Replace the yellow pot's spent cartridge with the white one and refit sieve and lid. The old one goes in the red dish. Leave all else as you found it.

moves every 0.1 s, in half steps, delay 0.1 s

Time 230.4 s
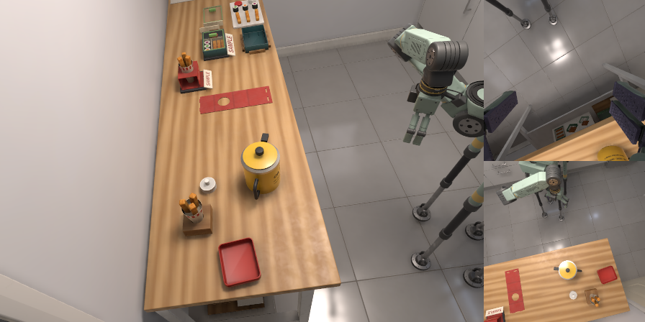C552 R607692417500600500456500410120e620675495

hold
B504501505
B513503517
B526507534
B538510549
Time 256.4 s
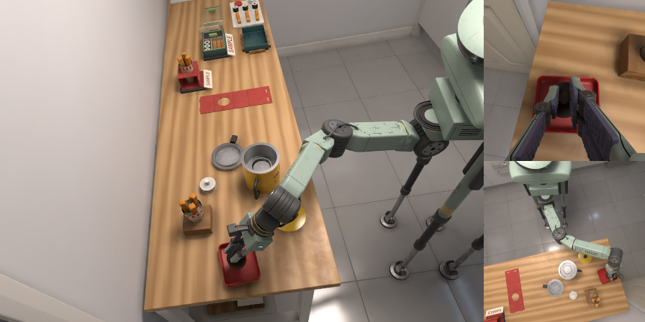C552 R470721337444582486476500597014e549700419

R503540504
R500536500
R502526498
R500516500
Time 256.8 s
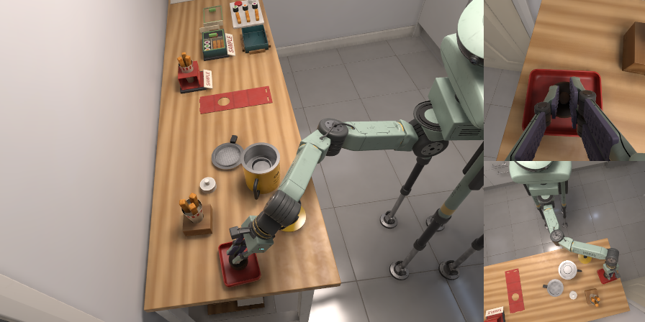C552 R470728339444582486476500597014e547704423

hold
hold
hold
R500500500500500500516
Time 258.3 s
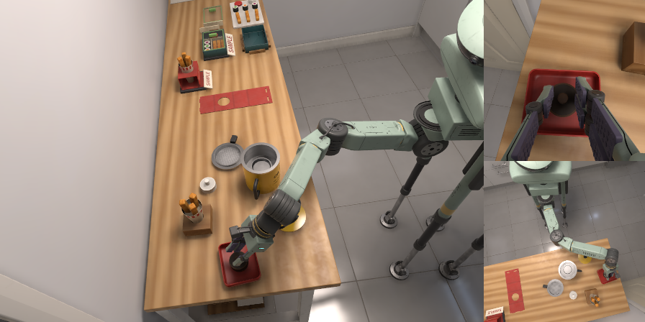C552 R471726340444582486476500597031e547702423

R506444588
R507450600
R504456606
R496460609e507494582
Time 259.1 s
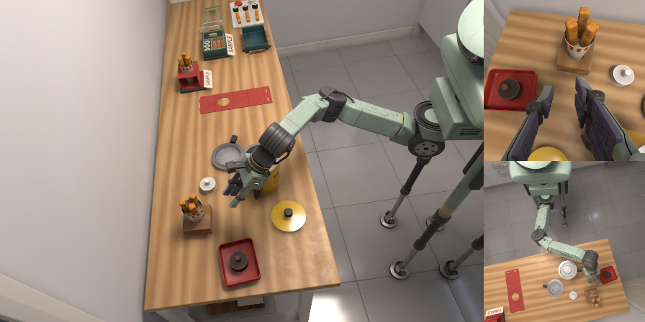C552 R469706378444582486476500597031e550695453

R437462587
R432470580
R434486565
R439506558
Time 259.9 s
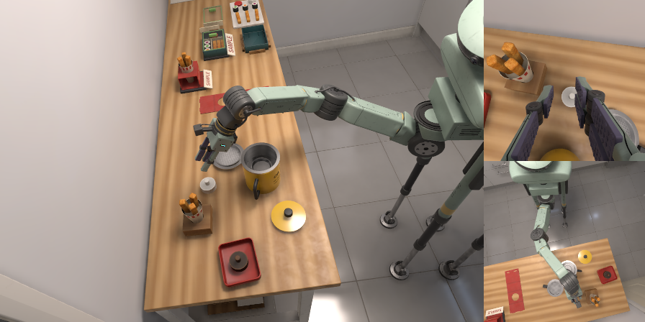C552 R447703406445582486476500597031e551695453

R489584510
R496564503
R500534500
hold
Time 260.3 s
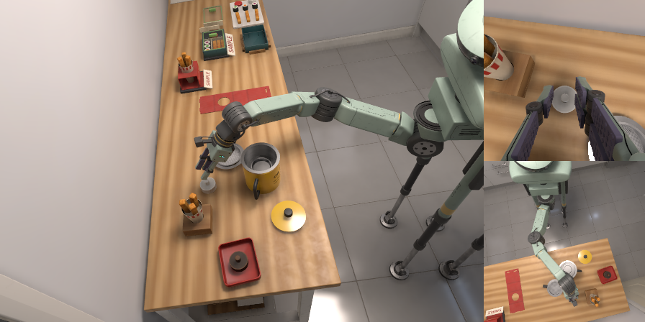C552 R444719409444582486476500597031e549704461

hold
R500500500
R500504500
R494518501
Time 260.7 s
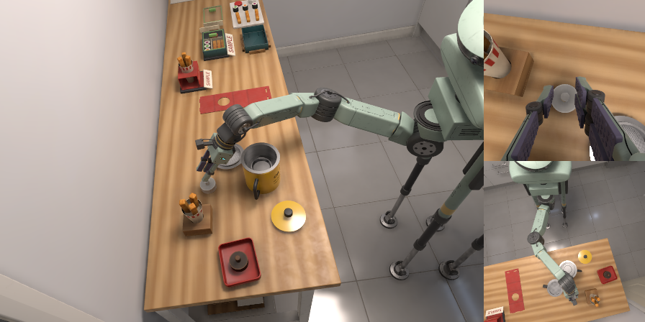C552 R444721409444582486476500597031e549705462

R490534501
R492548499
R498552500
R500534500
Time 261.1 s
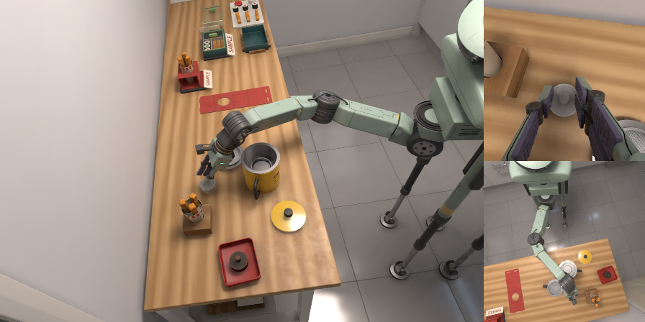C552 R442728409444582486476500597031e549708463

hold
hold
hold
R500500500500500500469
hold
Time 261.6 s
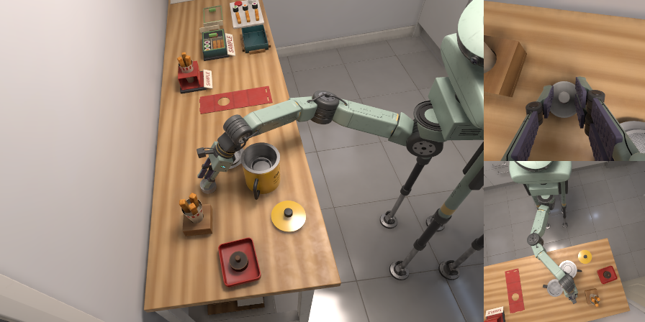C552 R442731409444582486476500597031e549711464

hold
hold
hold
hold
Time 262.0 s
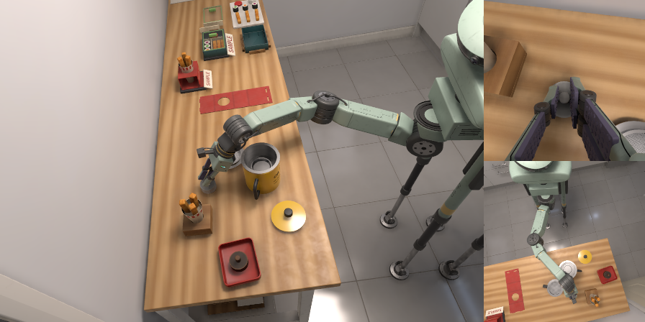C552 R442731409444582486476500597015e549711464

hold
hold
hold
hold
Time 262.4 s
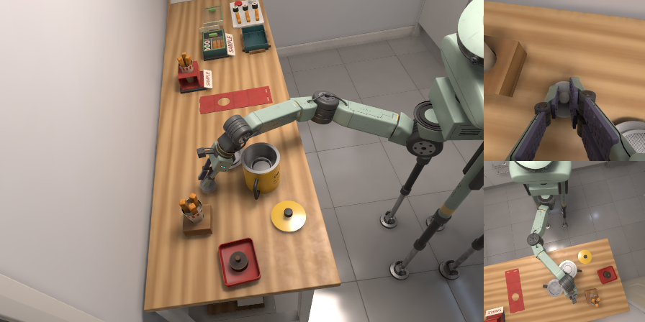C552 R442731409444582486476500597014e549711464

R502470500
R504438499
R510406499
R518394500
R529392504
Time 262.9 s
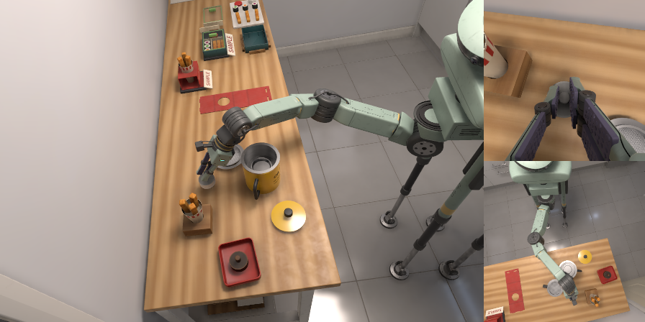C552 R443721409444582486476500597014e549705461

R541402505
R553420505e518464514
R565430505e520472528
R582446507
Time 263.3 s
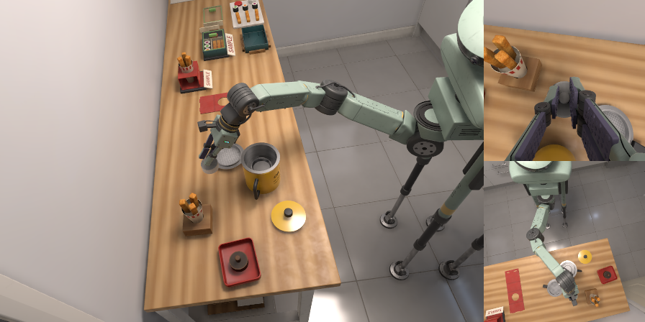C552 R451700410444582486476500597014e553695460

R594460510
R604476510
R610486512
R608500510
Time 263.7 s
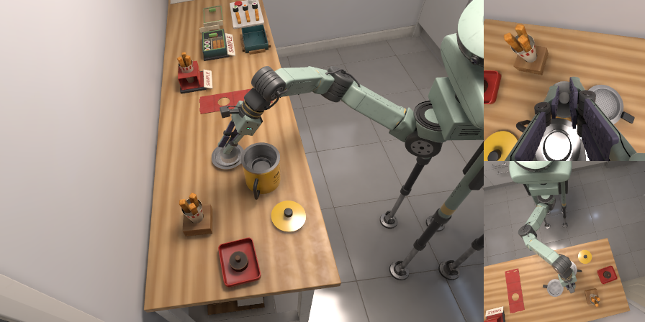C552 R470691412443581486476500597014e559691473

R596510509
R568524507
R539530503e505522526
R516524502e500518512
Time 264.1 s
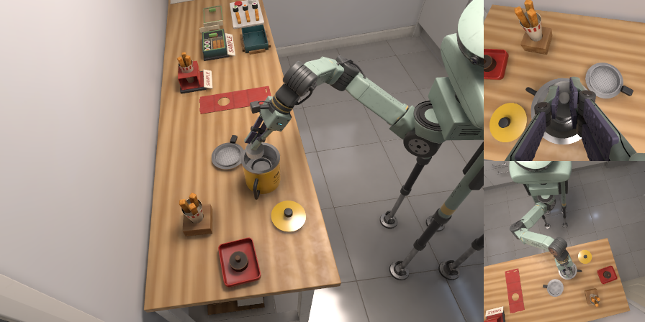C552 R489692414443581486476500597014e566692485

R504512501
hold
R500500500
R500504500
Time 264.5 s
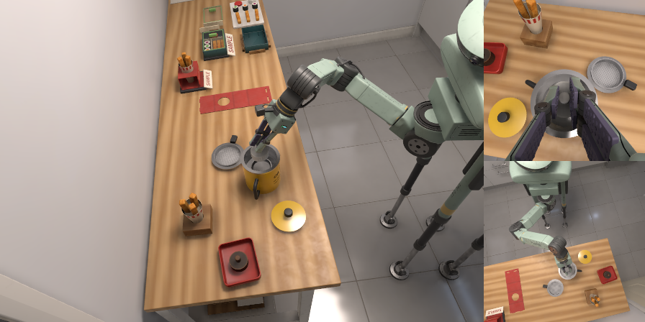C552 R491695414444582486476500597014e566694487

R500526500
R500550500
R500568500
R500566498
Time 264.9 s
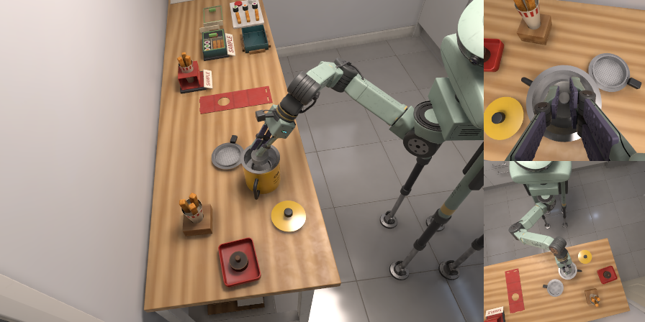C552 R491702414444582486476500597014e566697488

R500556500
R500538500
R500520500
hold
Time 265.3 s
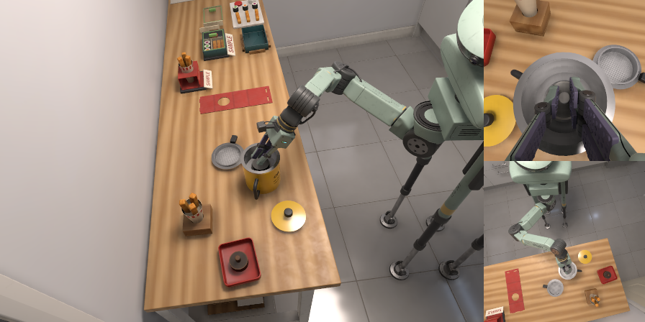C552 R491712414444582486476500597014e566703492

hold
hold
R500500500500500500516
hold
hold
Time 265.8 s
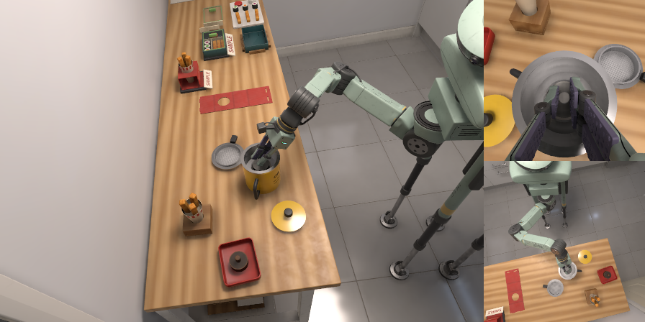C552 R491713414444582486476500597017e566703492

hold
hold
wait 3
R500470500500502500530
R499438504500506502500
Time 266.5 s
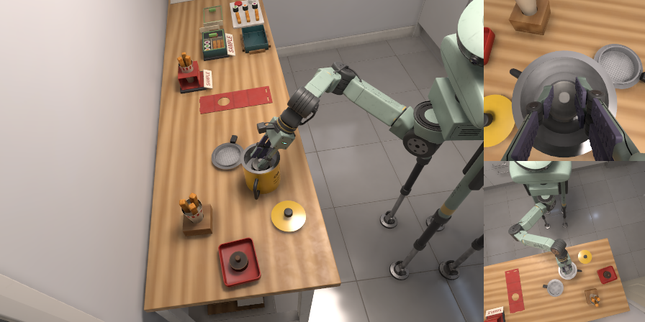C552 R491713414444582486476500597030e566703492

R495418511501512508500
R489420522501516510500e508460487
R480442535499516510500
R474464550499516510500
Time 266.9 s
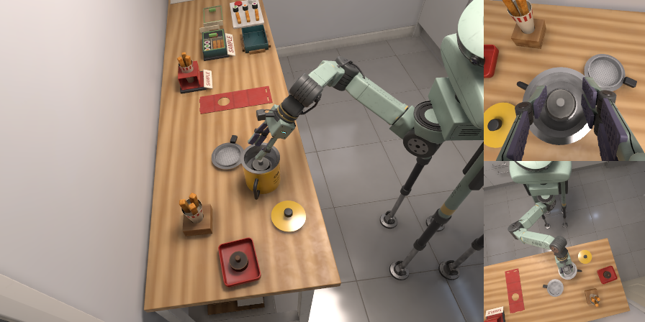C552 R490699416440580490483499598054e567695489

R466496565500518512500
R462520576502520514500
R457546584502522514500
R455562589500524516500
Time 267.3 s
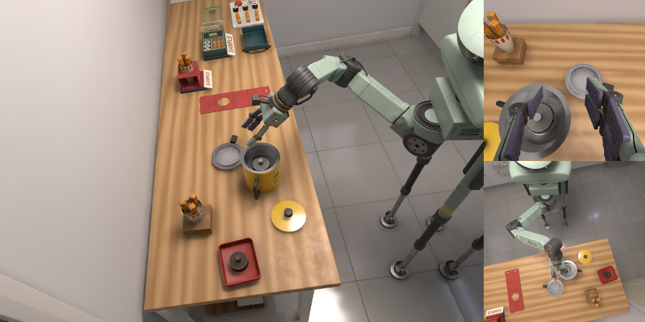C552 R484696428433574498495498600060e571695493

R457570586500524516500
R460574582500524516500
R462580578500526516500
R465580569500524516500e512552527
